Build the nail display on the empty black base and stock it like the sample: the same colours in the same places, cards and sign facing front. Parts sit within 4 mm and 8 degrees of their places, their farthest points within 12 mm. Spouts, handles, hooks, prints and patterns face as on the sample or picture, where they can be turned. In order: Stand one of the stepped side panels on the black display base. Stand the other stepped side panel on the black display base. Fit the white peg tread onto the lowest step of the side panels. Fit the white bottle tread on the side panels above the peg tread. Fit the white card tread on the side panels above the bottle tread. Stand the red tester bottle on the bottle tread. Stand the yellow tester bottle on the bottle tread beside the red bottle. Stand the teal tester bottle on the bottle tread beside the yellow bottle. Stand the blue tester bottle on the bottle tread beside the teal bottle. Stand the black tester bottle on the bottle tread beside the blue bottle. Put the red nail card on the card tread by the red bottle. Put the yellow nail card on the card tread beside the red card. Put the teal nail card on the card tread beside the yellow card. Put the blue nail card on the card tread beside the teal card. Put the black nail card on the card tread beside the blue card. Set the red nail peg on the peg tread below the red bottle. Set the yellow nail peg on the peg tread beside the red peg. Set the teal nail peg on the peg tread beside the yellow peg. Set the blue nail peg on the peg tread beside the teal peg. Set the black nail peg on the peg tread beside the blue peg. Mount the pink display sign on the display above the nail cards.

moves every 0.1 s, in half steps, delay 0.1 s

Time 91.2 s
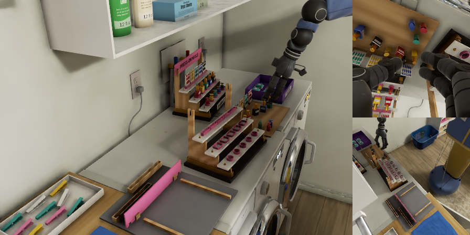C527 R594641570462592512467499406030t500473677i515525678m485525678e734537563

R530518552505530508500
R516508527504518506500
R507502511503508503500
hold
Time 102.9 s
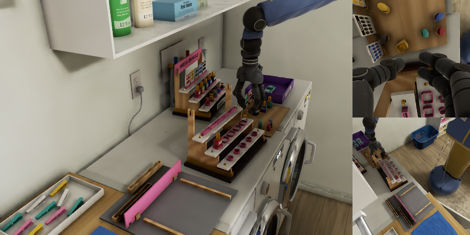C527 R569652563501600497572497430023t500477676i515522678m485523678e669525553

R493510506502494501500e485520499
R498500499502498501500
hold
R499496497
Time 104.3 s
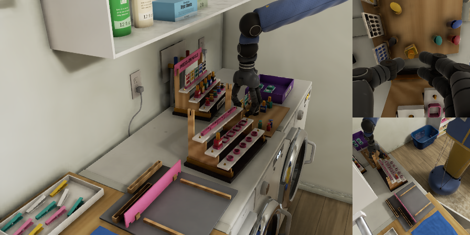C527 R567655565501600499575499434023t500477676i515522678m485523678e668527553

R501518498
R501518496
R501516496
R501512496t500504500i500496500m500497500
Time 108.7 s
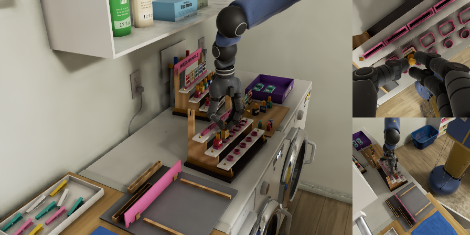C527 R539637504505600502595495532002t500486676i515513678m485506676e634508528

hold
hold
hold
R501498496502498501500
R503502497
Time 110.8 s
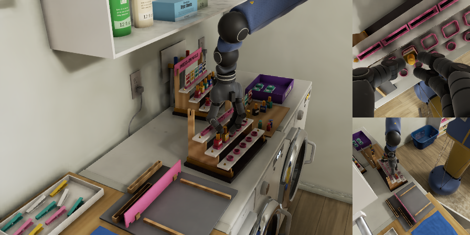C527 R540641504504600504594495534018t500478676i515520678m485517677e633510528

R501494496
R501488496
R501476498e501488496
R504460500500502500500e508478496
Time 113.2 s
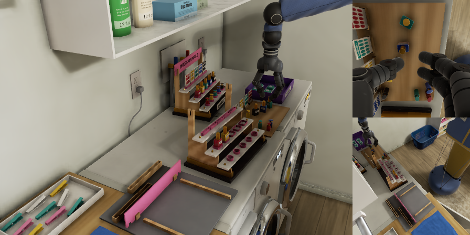C527 R599652599501600497581498441024t500476677i515522678m485522678e695529561

R523510560504516501500
R514504533502510501500
R504500512
hold
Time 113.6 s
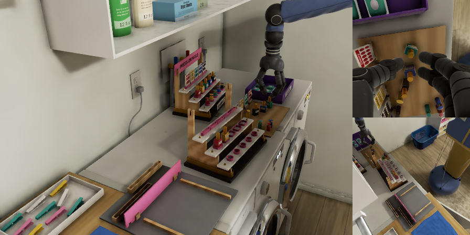C527 R604655611500600498574498432024t500476677i515522678m485522678e696533562

hold
hold
R501502496502502501500e485504499
R501510496
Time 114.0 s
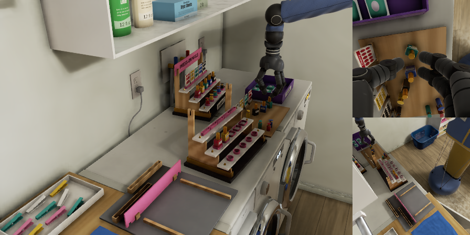C527 R604655611500600498574499432024t500476677i515522678m485522678e695533562

R501514496502502501500
R503516497
R501514496
R501510496t500504500i500495500m500496500
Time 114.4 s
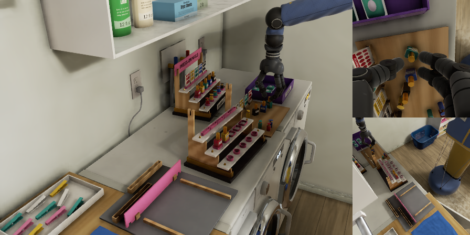C527 R604659611500600499573499431024t500476677i515522678m485522678e695534562

R501504496t500505500
R501500496t500505500i500494500m500496500
R500500496t500505500i500494500m500495500
Rt500505500i500494500
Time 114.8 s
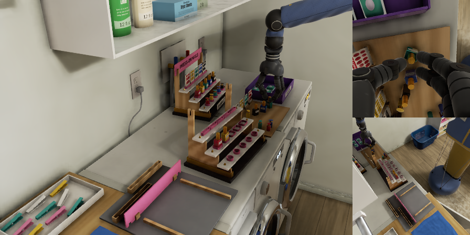C527 R604661611500600499573499431014t500481677i515517678m485518678e695535562

R501500498t500505500i500494500m500495500
Rt500505500i500498500m500495500e489518500
Rt500499500i500500499m500495500
Rm500495500
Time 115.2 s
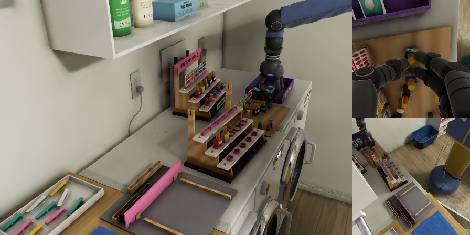C527 R604661611500600499573499431006t500485677i515514679m485512678e695536562

Ri500499499m500495500
Rt500502500m500500499
Rt500505498i500497499m500499499
R501490496t500507497i500495498m500498498
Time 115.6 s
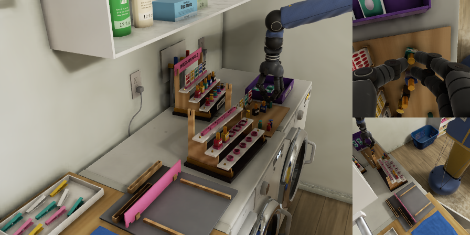C527 R604661611500600499573499431005t500485677i515514678m485509677e695536562

R501482496i500494498m500498499
R500462496t500505498
R498446493500498500500t500504499
R495434479501492498500
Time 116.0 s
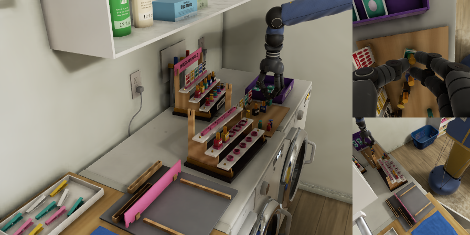C527 R604655611500600499573500432002t500486676i515514678m485508676e697533562

R489432462501482498500
R479436437499468497500
R470444414499458497500
R463448397499450497500
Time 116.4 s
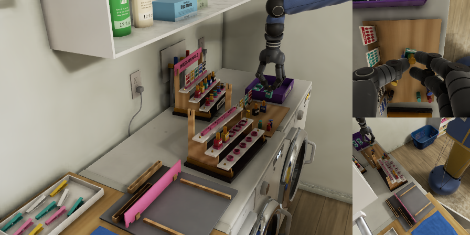C527 R601644601501600499584499445002t500486676i515514678m485508676e698527561

R460450389499444497500
R455450385499442497500e469460485
R454454383499442497500e461464484
R451456384498442499500e456466482
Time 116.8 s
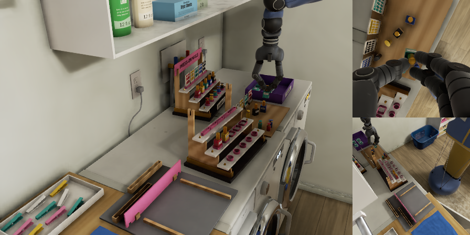C527 R590632575502600501599498488002t500486676i515514678m485508676e693517558

R451462384498442499500e452468480
R447466384499442497500e443468477
R443472383499444497500e435472474
R438480385500444500500e430476470
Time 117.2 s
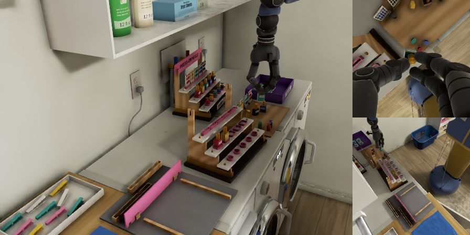C527 R581627554503600502597497525002t500486676i515514678m485508676e685510554

R435486387500442500500
R431496392500442500500
R425510396500444500500
R421526407500444500500e404502458
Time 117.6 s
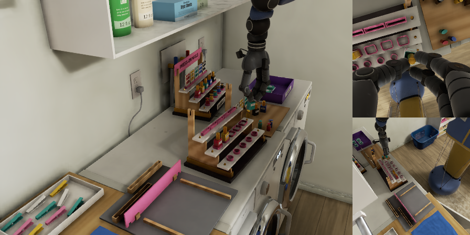C527 R564626529502600504575496566002t500486676i515514678m485508676e664505545

R423540420500446500500e405510457
R436544442500456500500t500503499i500493497
R452540461500466500500
R471524481499480502500
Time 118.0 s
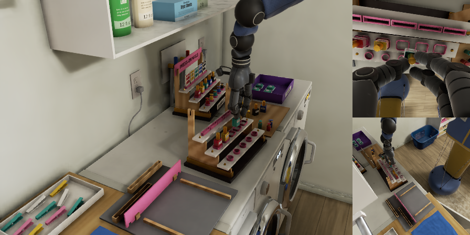C527 R550635516501600505548495587002t500486676i515514678m485508676e647507537

R486512491499490502500
hold
R500498496
hold
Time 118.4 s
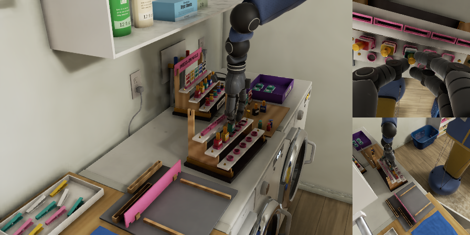C527 R548637515501600504544496590002t500486676i515514678m485508676e645508536

hold
hold
R501500496
R503502497499498502500
R503504497
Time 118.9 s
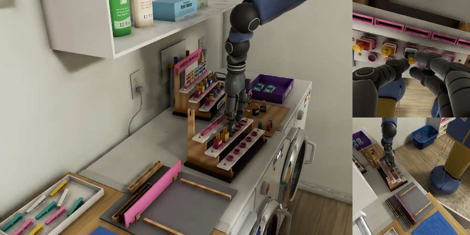C527 R548637515500600504544496590002t500486676i515514678m485507676e646508536

R503504497
R501506496
R501506498
R501506498
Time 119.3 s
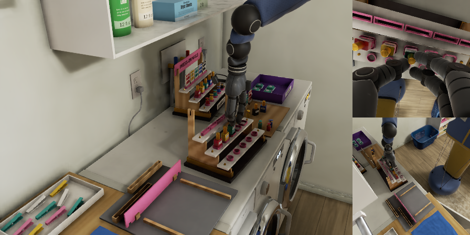C527 R548639515500600504544497590002t500486676i515514678m485508676e646509537

R501504496
R501502496
R501500498t500503499i500495498
R501500498t500501500i500498500
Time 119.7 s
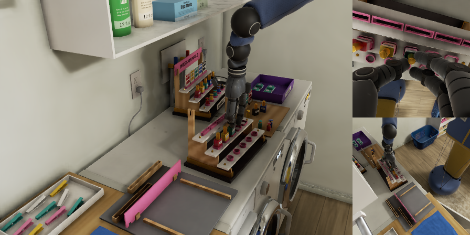C527 R548641515500600504544497590002t500486676i515514678m485507676e646510537

Rt500499500i500501500m500501500
Rt500498500i500502500m500503500
Rt500496500i500503500m500504500
Rt500496499i500504499m500505500
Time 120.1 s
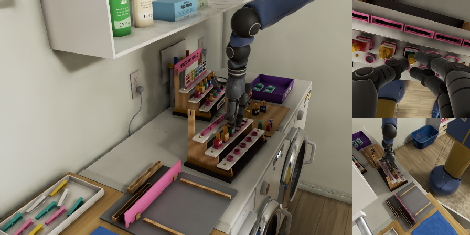C527 R548641515500600504544497590006t500484677i515516678m485509676e645510537

Rt500495500i500505500m500509501
Ri500503500m500508501
Rm500507501
R501490496m500504501
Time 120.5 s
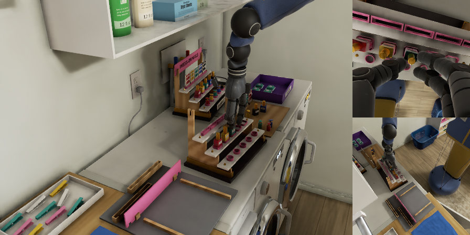C527 R548641515500600504544497590016t500480676i515520678m485516677e645510537

R501482498t500499500
R502466501
R506456507500504500500t500497500i500502500m500502500
R517462523500512500500t500498500m500502500
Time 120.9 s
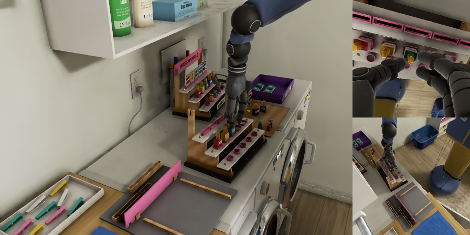C527 R548636516499600504544497590019t500479676i515520678m485520678e648507537

R530478547500522500500i500502500
R544496576500532500500e547508530
R557506595500542500500
R561510606498548499500
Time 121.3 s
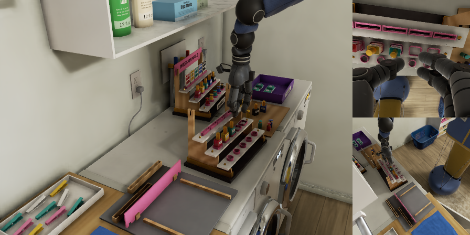C527 R554633525500600504557497582023t500477676i515522678m485522678e655507541

R564516609498550499500
R564520609500550500500
R564522609500550500500e554534533
R564524609500550500500e555530529
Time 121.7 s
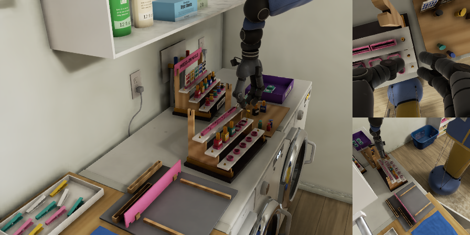C527 R569637552501600502585498553023t500477676i515522678m485522678e673515552

R562528608500550500500
R562534608500550500500
R563538606502550501500
R562538604502548501500
